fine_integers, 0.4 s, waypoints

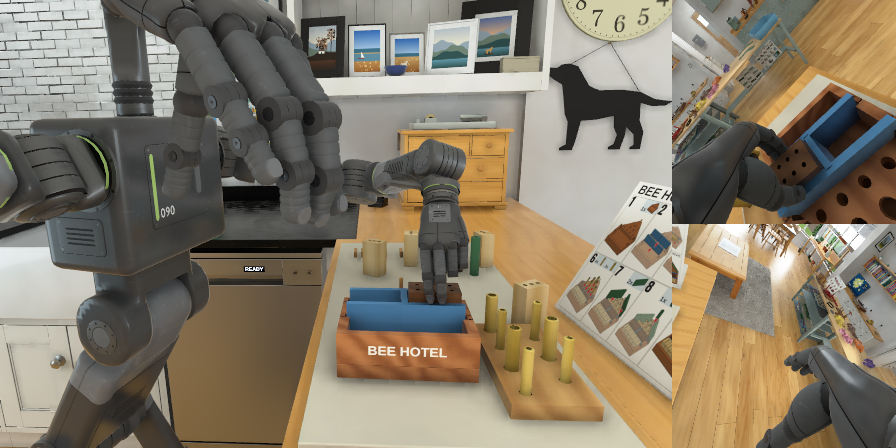R 457 -438 365, 0 0 -100, 97 -24 0, 96, tips 15 -12 123, 21 106 124, 4 106 125, -13 107 122, -28 104 102. L 512 55 126, 7 0 -100, -11 99 0, 46, tips 20 -18 127, 21 -81 126, 3 -79 128, -10 -40 66, -22 -39 60. Base. Camera 595 -672 404, -32 92 -23, 95 32 -2
45656,-43810,36515,-24693,-19415,59,9600,1495,-1204,12306,2111,10565,12424,395,10633,12532,-1254,10669,12163,-2815,10436,10223,51209,5523,12628,-1649,30717,5,4617,1987,-1841,12665,2064,-8056,12644,285,-7860,12843,-993,-4014,6628,-2167,-3932,5982,0,0,0

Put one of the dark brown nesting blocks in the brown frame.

45675,-43764,36527,-24698,-19419,67,9600,1492,-1200,12307,2112,10562,12425,393,10631,12533,-1256,10666,12164,-2816,10434,10224,51258,5554,13107,-1640,30724,14,6784,1665,-615,12457,2218,-9417,12548,537,-8956,12526,-1002,-4090,6635,-2150,-3939,5981,-2,3,2
